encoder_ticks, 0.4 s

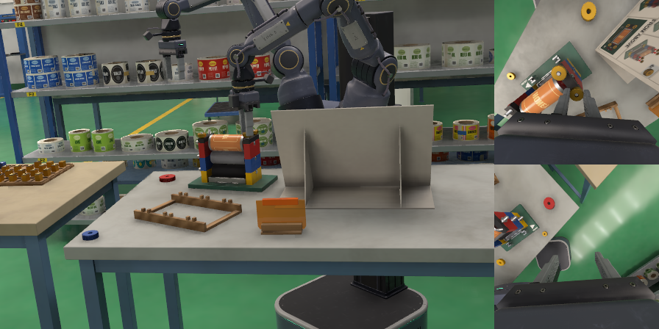R joints 33 13 24 90 -26 76 -4, 428 -374 322, 0 0 -100, 0 -100 0, 70. L joints -2 46 31 97 -47 62 -138, 458 46 181, 0 0 -100, 24 97 0, 25. Torso joints 595. Base. Camera 1567 1494 565, -58 -77 -26, -78 62 -8
2429,2194,2327,3074,1753,2911,2005,70,2029,2567,2405,3151,1519,2755,482,25,595,0,0,2048

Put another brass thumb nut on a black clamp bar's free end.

2429,2194,2326,3074,1753,2911,2005,70,2026,2566,2400,3150,1523,2754,502,40,595,0,0,2048
